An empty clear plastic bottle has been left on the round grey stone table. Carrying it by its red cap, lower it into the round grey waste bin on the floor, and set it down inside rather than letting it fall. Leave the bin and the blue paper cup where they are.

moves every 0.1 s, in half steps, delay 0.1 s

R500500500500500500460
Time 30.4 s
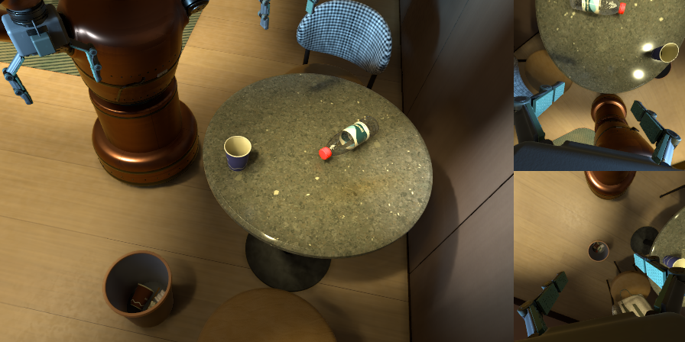C555 R402654413500600500586500551138e331628441 L532651484500600500414500449138e529626563

R516502503501504497460
R539506504500510494460
R574512507502518487460
R604518509502524482460
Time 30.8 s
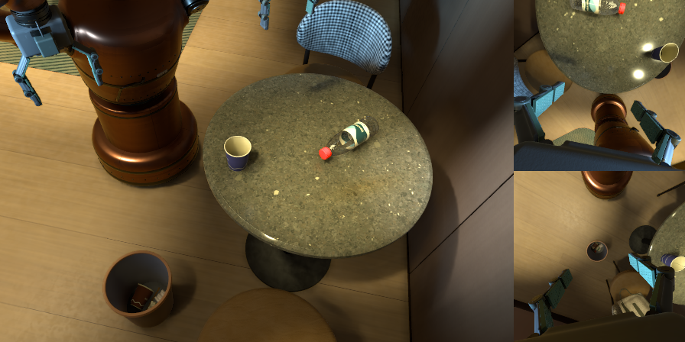C555 R406654413502600500587498549119e332628441 L532651484500600500414500449138e529626563

R624524511503530478460e553494489 L499498503
R635530514505532477460e554496490
R638532515504532475460e554498490
R638534515506532475460e555502488
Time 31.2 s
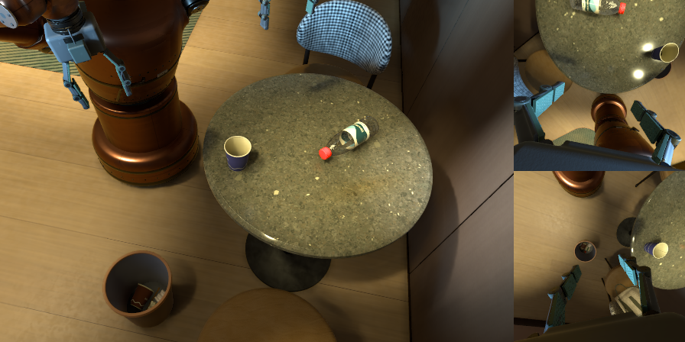C555 R426658415513599501593487533082e340627439 L532651484500600500414500449138e529626563

R635536514508532474467e554506486 L500500500
R635538514511532475500e554510486
R635540514511532475500e556512485
R635542514511532475500e557514487
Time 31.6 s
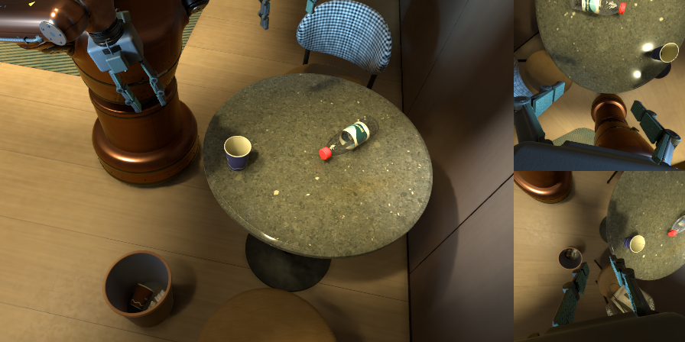C555 R449664417526597502595474515046e350628437 L532651484500600500414500449138e529626563

R635544514513532475500e557516487
R633544514513530475500e557520487
R633546514514530474500e559520488
R633546512514530474500
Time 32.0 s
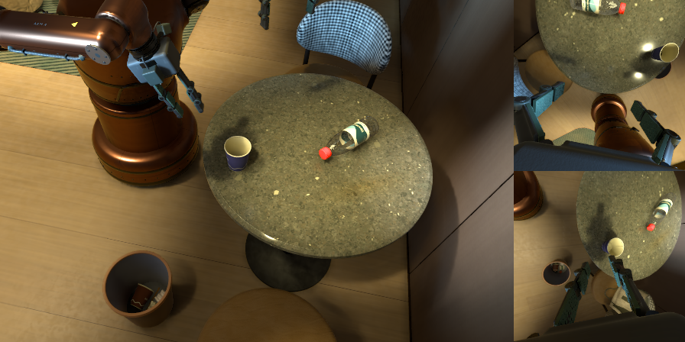C555 R471672419539592503592461496045e361630435 L532651484500600500414500449138e529626563

R633546512516530473500
R631548513517530475500
R630550511519528475500
R631552513519528475500e574536494
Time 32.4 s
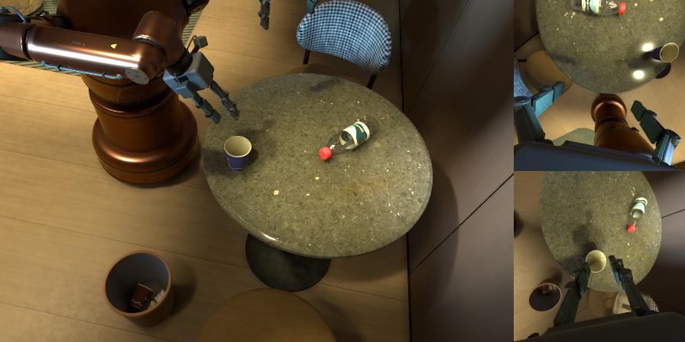C555 R493680422551586504584451477045e372634433 L532651484500600500414500449138e529626563

R630552511519528475500
R630552511521528476500
R630554509521526476500
R629554507523526475500
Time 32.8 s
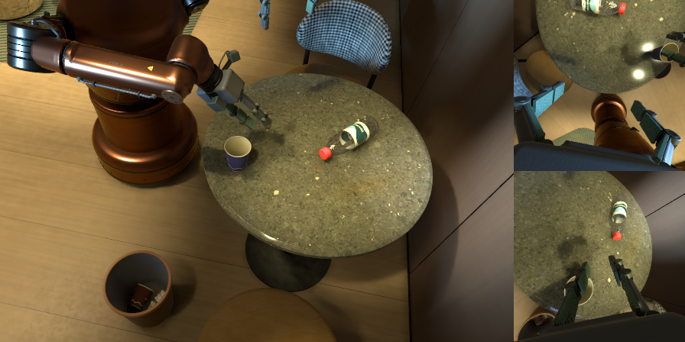C555 R515688424562578505572445458045e385641433 L532651484500600500414500449138e529626563

R629556507523524475500
R628556505523524475500
R619554502522522478500
R604550501519518481500
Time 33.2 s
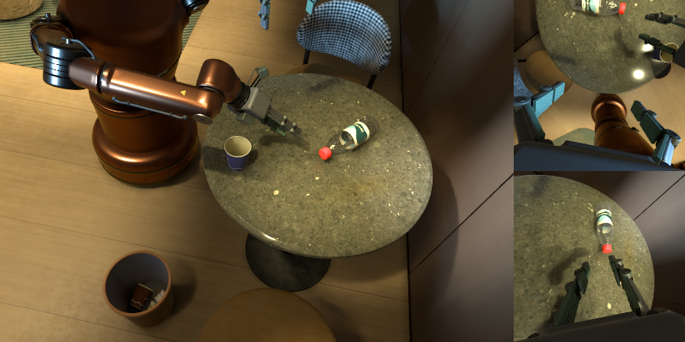C555 R536698425572569506558444441045e400652433 L532651484500600500414500449138e529626563

R582540500512512485500
R561530499
R539518497
hold
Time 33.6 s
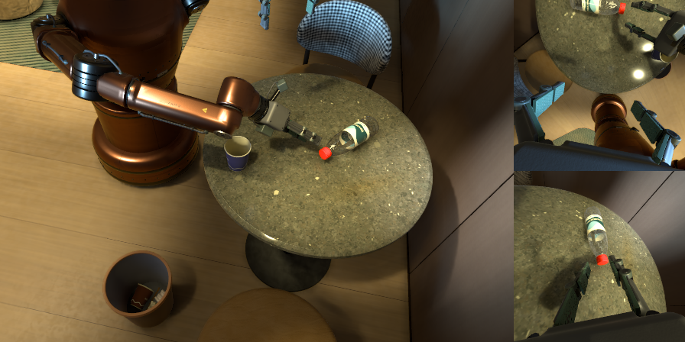C555 R550705425577563506550445434045e411664436 L532651484500600500414500449138e529626563

hold
hold
hold
R502502499
R516516497
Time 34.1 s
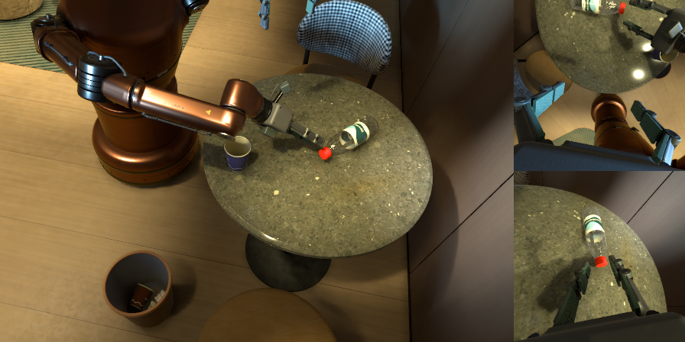C555 R551705424578563505550444434045e414666437 L532651484500600500414500449138e529626563

R532534494
R542548492
R544550492
R535540492
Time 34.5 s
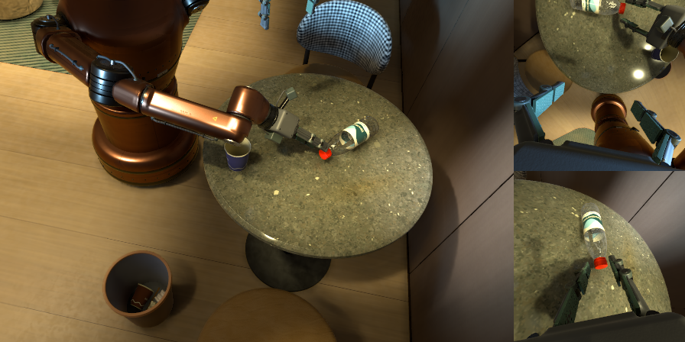C555 R556711423578563506550444434045e418671440 L532652484500600500414500449138e529626563

R526530496
R518516496499502498500
R509510497
hold
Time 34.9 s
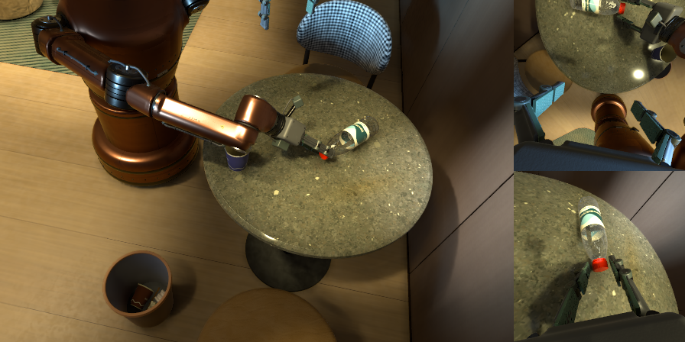C555 R561716423578563506550444434045e425679444 L532651484500600500414500449138e529626563

hold
hold
R501498502500500500483
hold
hold
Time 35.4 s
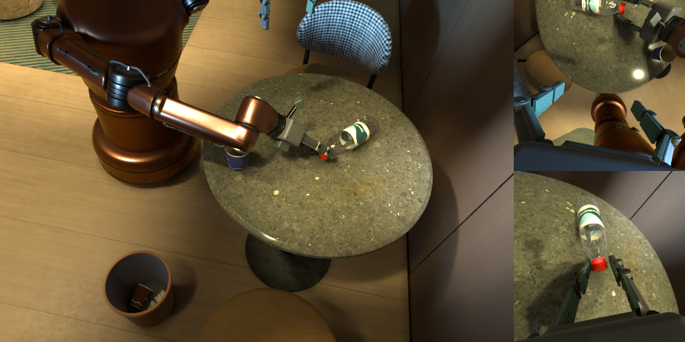C555 R561716422578562505549444433043e426680445 L532651484500600500414500449138e529626563

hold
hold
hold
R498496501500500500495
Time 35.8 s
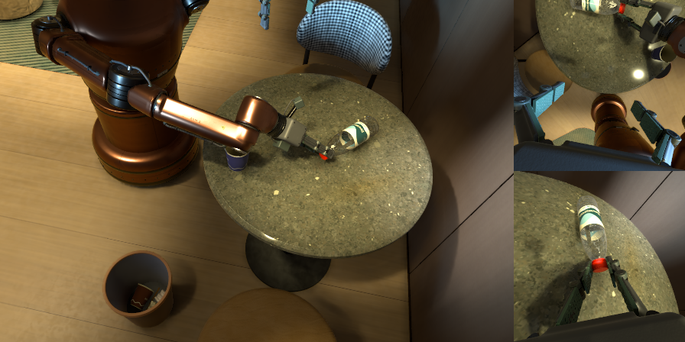C555 R561716422578562505549444433032e426680445 L532651484500600500414500449138e529626563

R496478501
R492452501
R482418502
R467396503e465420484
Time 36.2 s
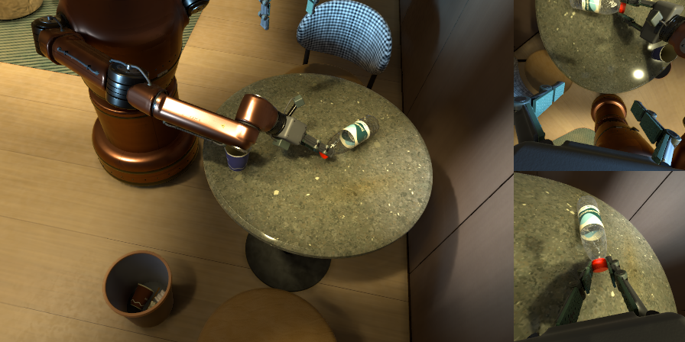C555 R561714422578562505549444433032e426678445 L532652484500600500414500449138e529626563

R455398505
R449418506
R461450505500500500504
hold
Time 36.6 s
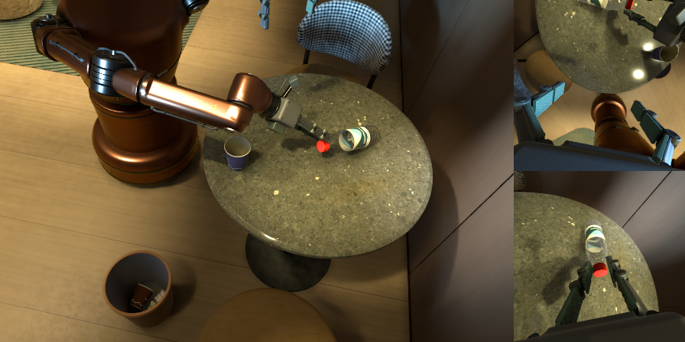C555 R555698423578562505549444433033e419665442 L532651484500600500414500449138e529626563

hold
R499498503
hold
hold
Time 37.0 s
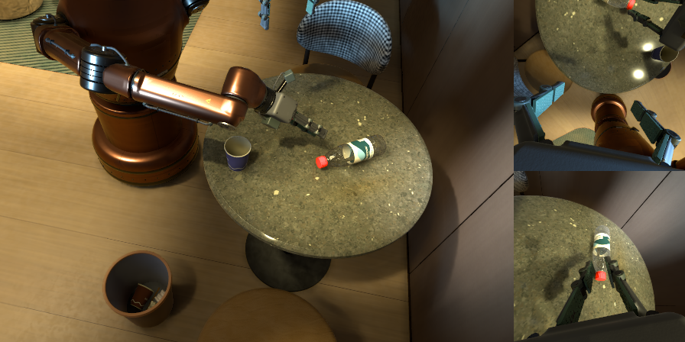C555 R552695423578562505549444433027e416662440 L532652484500600500414500449138e529626563

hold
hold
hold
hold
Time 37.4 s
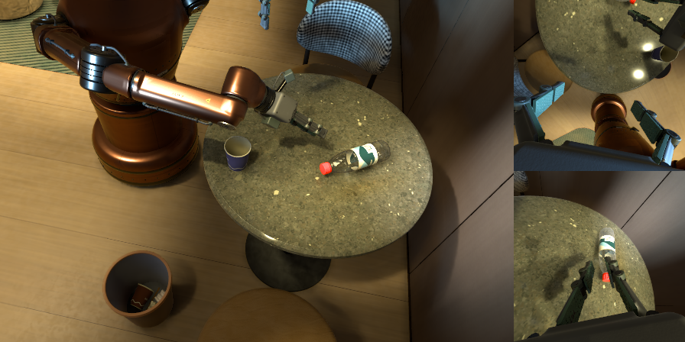C555 R552695423578562505549444433027e416662440 L532651484500600500414500449138e529626563

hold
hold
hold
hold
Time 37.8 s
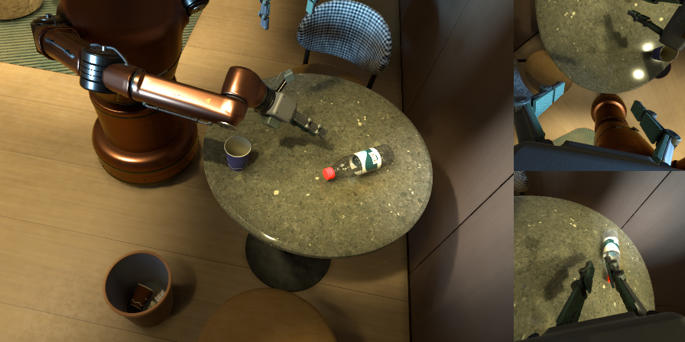C555 R552695423578562505549444433027e416662440 L532651484500600500414500449138e529626563

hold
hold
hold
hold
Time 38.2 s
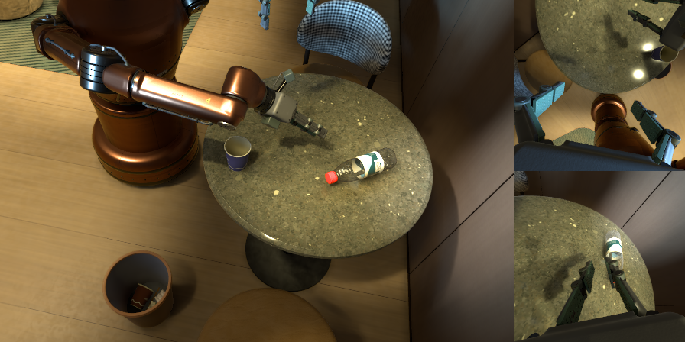C555 R552695423578562505549444433027e416662440 L532651484500600500414500449138e529626563

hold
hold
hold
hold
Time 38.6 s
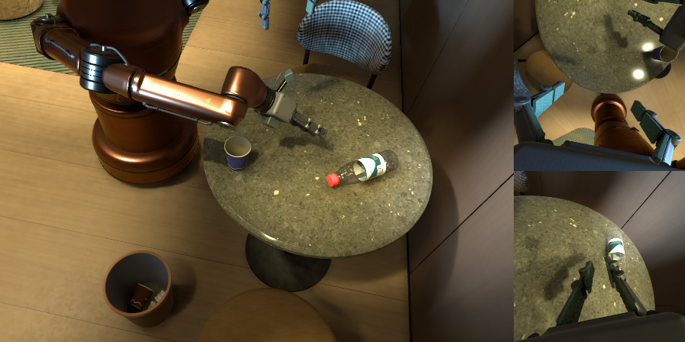C555 R552695423578562505549444433027e416662440 L532651484500600500414500449138e529626563

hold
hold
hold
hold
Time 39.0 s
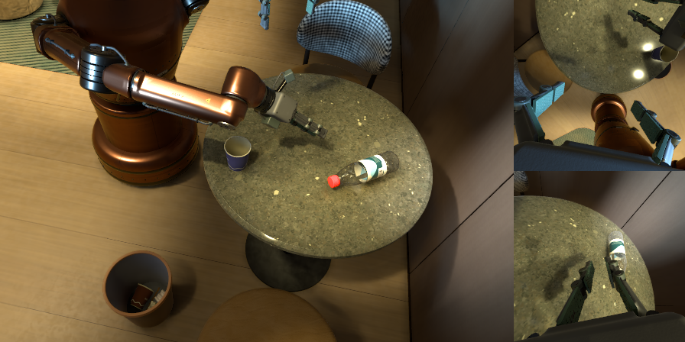C555 R552695423578562505549444433027e416662440 L532651484500600500414500449138e529626563

hold
R500512500e501520491 L501510497e503510497
R501532497e503546478 L503528495e508526493
R503556495503500501500e503572465 L504550494503500501500e515544493
R503568495e501584458 L505568490e518558492
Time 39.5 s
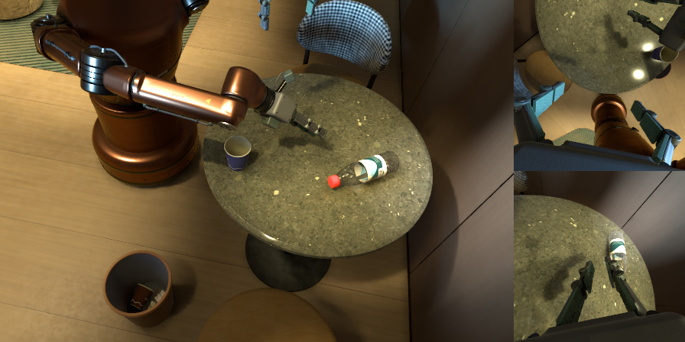C555 R552697424578562505549444434027e416664439 L532653484500600500414500449138e530628563

R499562498e497580454 L509580484503500503500e523566482
R497544503e495572455 L510578480505500503500e523568473
R496526506497500499500e496560463 L510564480505500503500e520560470
R497508503e496542476
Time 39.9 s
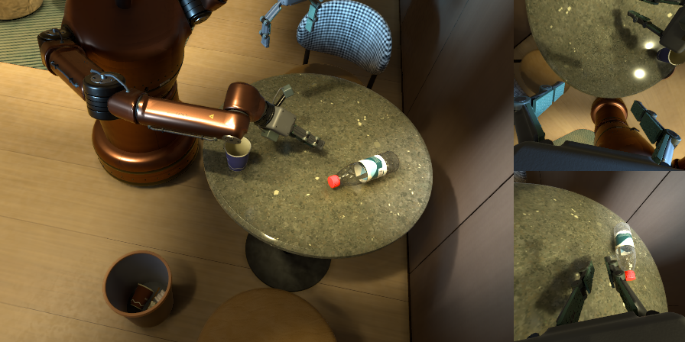C555 R553708423578563505549444433027e416678432 L534665481499600502414500449138e533638561

R497494505
hold
hold
R500506500
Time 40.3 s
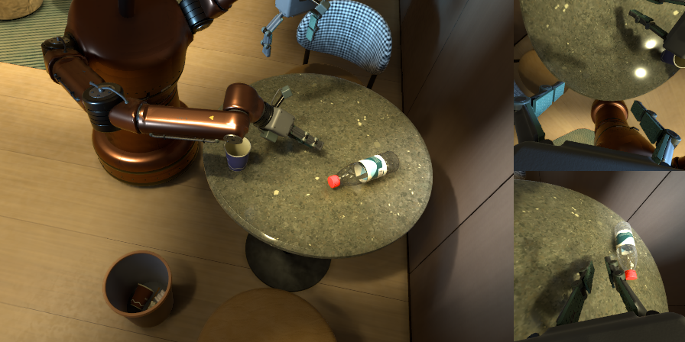C555 R552708423578562504549443434027e415683429 L534669480498600503414500449138e535643558

hold
R498498501500500500517
R499494484497506499500
R502492461495512497500 L500500500
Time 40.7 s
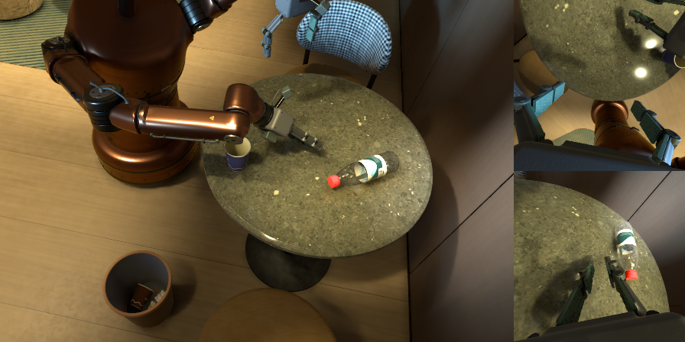C555 R552709423578562505549444433028e415683429 L535670480498600503414500449138e535643558

R505490439492520494500
R507488426489524493500
R512492422489526493500
R518502422489526493500
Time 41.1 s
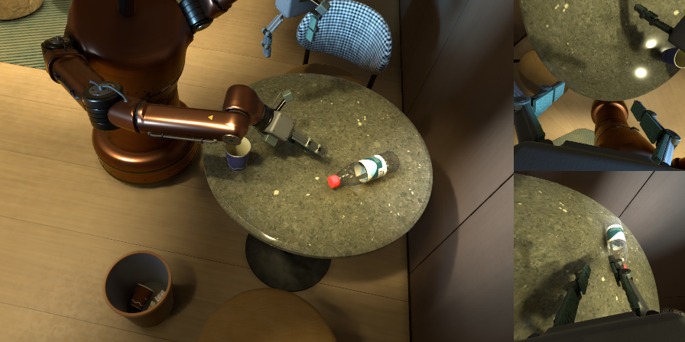C555 R553707415579561495542440431044e415681429 L535670480498600503414500449138e535643558

R528518432492522494500
R538532443
R540538457
R540540468
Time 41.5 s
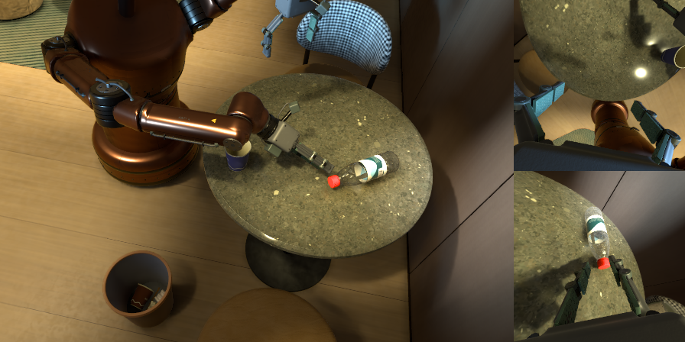C555 R557709403580558483531436430044e420683432 L535670480498600503414500449138e535643558

R533532478
R523526486
R514516491
R509508495
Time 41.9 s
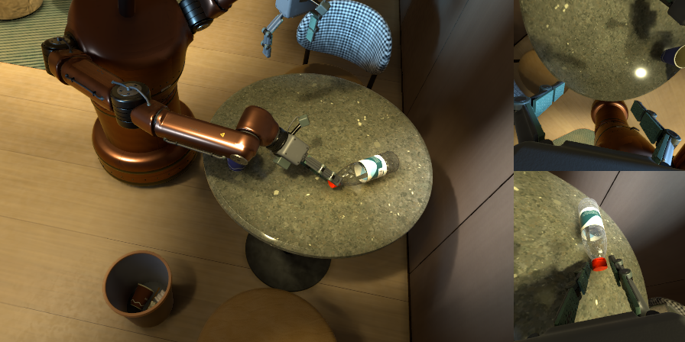C555 R563716399580558482531436430044e429690439 L535670480498600503414500449138e535643558

hold
hold
hold
R498500501500502500483
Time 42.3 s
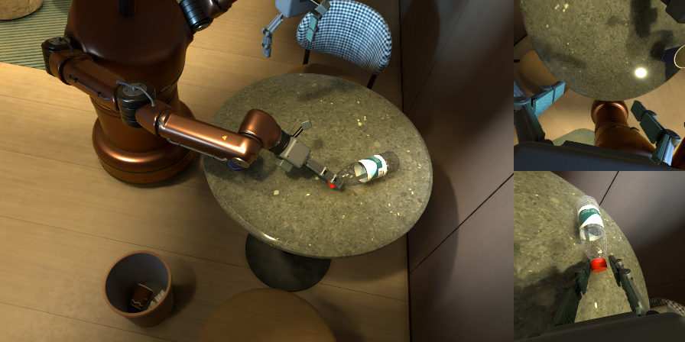C555 R564717398580557482530436430044e431692441 L535670480498600503414500449138e535643558

hold
R498498501
hold
hold
